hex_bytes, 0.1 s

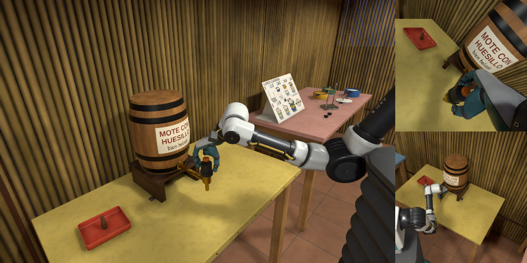R 12 437 695, 2 100 0, -82 2 58, 49, tips 15 15 124, 24 79 126, 7 78 126, -10 41 63, -22 39 56. Base. Camera 621, -2 40 92, 100 5 0

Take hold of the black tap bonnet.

8007FB8037FE7FA57D7E98008008008008008008008008008008008008057FF80F800800800
